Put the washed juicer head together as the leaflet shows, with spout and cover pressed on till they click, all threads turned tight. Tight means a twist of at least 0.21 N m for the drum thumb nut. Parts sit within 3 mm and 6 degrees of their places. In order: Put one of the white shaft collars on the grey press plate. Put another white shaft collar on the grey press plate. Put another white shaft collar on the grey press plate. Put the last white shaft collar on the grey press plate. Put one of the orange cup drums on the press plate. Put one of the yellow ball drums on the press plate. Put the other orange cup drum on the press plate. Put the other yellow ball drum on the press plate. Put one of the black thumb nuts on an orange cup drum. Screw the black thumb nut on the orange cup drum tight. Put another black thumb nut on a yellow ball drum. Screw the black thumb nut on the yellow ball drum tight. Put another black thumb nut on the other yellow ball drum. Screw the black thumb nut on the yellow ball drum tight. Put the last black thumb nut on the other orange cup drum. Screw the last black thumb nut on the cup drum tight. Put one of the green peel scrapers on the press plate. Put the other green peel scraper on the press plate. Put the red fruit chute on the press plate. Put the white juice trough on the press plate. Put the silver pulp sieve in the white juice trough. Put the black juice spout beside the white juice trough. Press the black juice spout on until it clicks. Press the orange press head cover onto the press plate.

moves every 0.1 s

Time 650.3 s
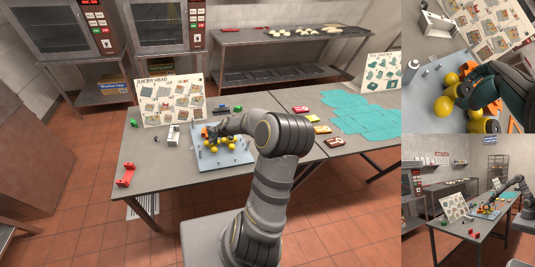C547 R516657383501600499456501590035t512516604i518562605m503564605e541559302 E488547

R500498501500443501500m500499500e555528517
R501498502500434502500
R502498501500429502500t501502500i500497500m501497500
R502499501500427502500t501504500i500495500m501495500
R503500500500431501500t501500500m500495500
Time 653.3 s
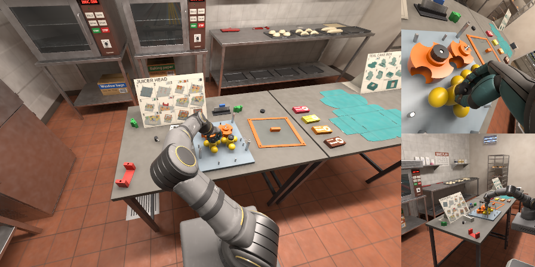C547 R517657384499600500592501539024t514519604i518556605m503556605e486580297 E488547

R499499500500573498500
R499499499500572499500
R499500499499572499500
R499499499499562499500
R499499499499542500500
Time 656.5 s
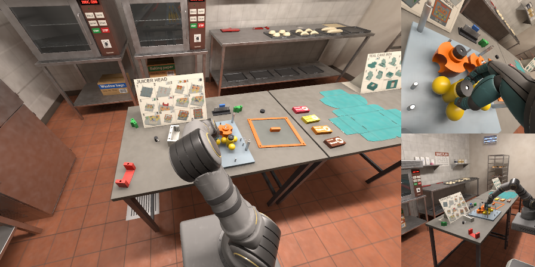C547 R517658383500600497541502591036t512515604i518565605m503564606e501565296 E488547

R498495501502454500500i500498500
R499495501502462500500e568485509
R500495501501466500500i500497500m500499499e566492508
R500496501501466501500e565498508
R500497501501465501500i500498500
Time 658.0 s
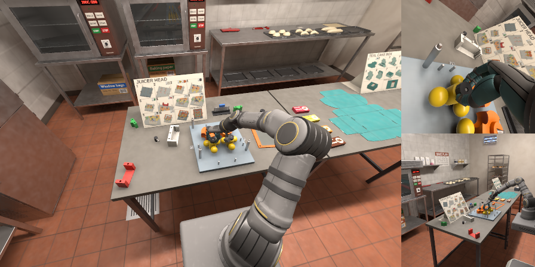C547 R517657383500600500416500554023t514522604i518558605m503558605e557568307 E488547

R500500501499513500500t502530487i499482494m501488496
R500500501499530500500
R499500501499545499500
R500501501500553499500
R501501502501551499500
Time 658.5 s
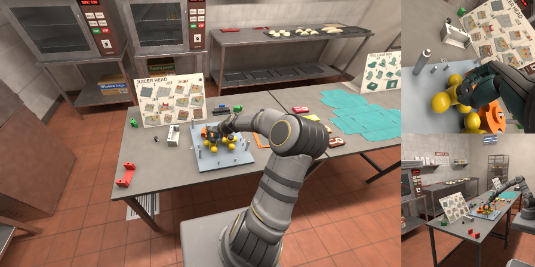C547 R516657383501600499441501580022t509522604i518556604m504558605e549562304 E488547

R502500502501545500500t508530488
R503500502501540500500
R503500502501537500500t512530487m500486495
R503500501501535500500e436501489
R504500501501535500500
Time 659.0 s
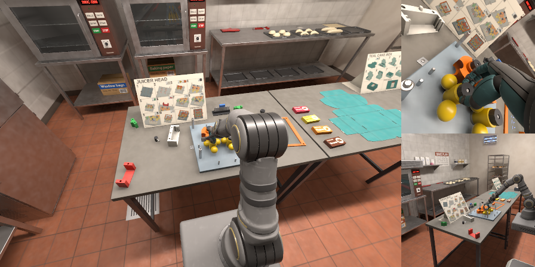C547 R516657383500600499490501600022t506523604i519555604m505559605e526557300 E488547

R504501501500536500500t514530487i498485495
R505501501500541500500
R505500501500544499500t517530487
R505499501500547499500
R503498501501542499500t518530487i497483494
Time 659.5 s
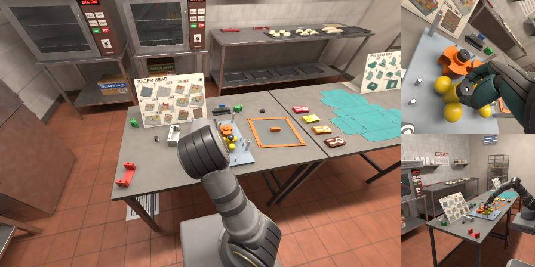C547 R517657383499600499541501591021t506524603i519557605m504558605e499565295 E488547

R500498501502529499500
Rt519530486i497482493m499488496
R500498501501507499500t521530486
hold
hold
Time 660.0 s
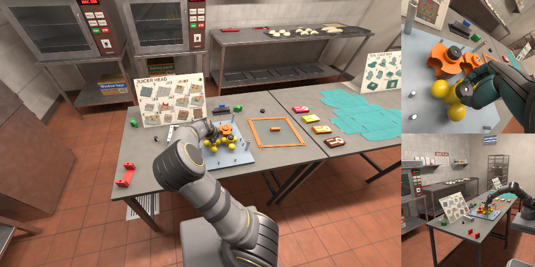C547 R517657384500600500561500579021t504524603i519557605m503557605e489573293 E488547

hold
Rt517526490i498485495m500491497
R501497500t508510498i499494498m500496499
Rt500499500i500501500m500501500
R501495500
R501485500t501498500i500502500m500502500
R502475502499500500500t501500500i499500500m500500499
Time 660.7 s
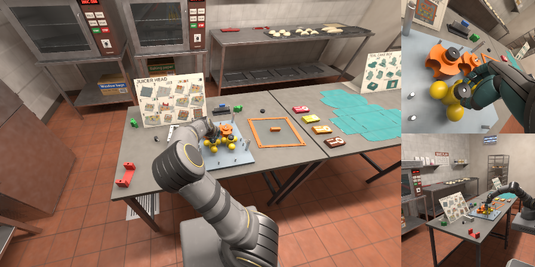C547 R517654384500600501562499578026t503521603i519559605m503560605e489572293 E488547

R506471512499497500500t501498500i500502500m500503500
R513475524499492500500t504490500i500509500m500508500
R522487540500487500500t506490501i500509500m501509500
R528497551500482500500t507492501i499506500m501505500
R528504551501482500500
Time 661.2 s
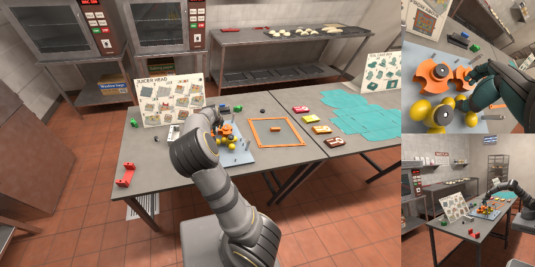C547 R523648396501600499551500586043t510512604i518567605m503567605e497569299 E488547

R525505544501484500500t503499500
R517504529t502500500
hold
hold
R501500502500499501500
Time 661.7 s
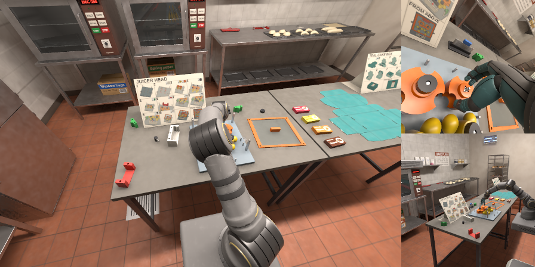C547 R528649405501600500541500591044t512511604i518568605m504567605e506571309 E488547

hold
hold
hold
hold
B502495500
B505485500
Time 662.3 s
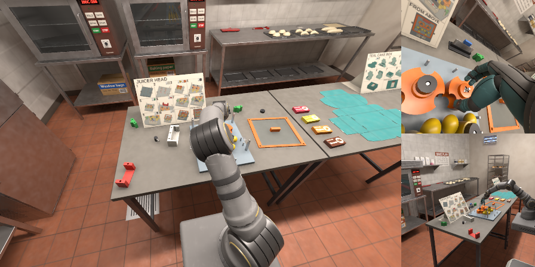C547 R528649405500600500540500592044t512511604i518568605m504567605e508571310 E488547

B509474500
B513464500
B517456500
B519448500
B521442500
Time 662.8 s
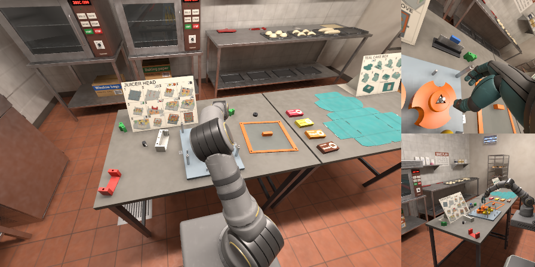C547 R528649405500600500540500592044t512511604i518568605m504567605e508571309 E488547

B522438500
B523436500
B524435500
B523436500
B522440500
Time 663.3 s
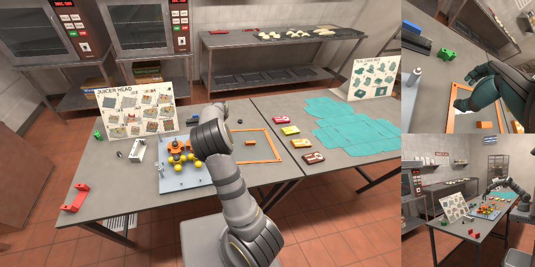C547 R528649405500600500540500592044t512511604i518568605m504567605e507571309 E488547

B520445500
B517452500
B514460500
B511470499
B508480499
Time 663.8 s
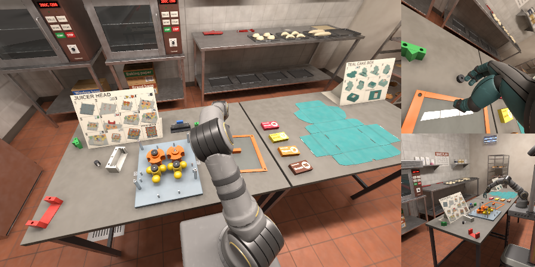C547 R528649405500600500540500592044t512511604i518568605m504567605e506571309 E488547

B503490500
R499499499
hold
hold
hold
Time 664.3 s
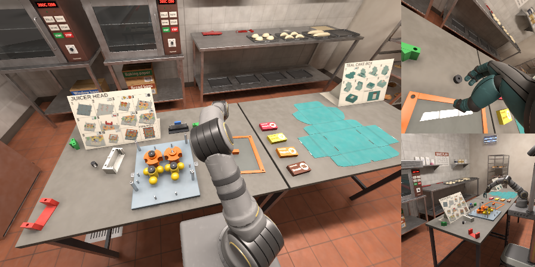C547 R528649405500600500540500592044t512511604i518568605m504567605e507571309 E488547

hold
hold
R505506509500497500500
R511514519500493500500
R518525532500489500500
